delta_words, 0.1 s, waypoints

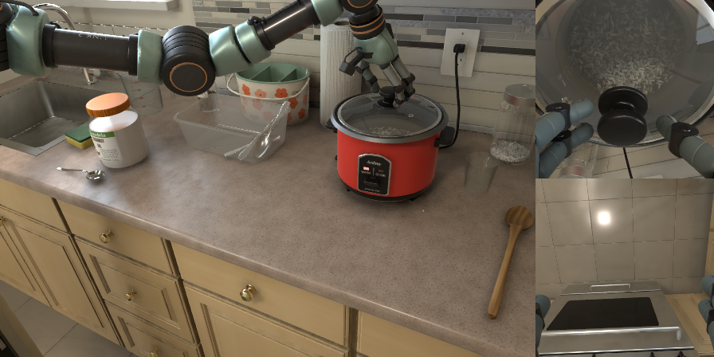R -195 421 -20, 0 100 0, 49 0 87, 126, tips 0 -75 146, 12 74 147, -12 74 147. L 209 359 799, 33 92 21, -52 -1 85, 54, tips 0 36 145, 12 -35 146, -12 -35 146. Camera 580, -5 56 82, 100 9 0

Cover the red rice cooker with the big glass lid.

R right 0 tipaway 0 L left 4 up 6 near 4 tipaway 0 open 7t500503500i500496500m500496500
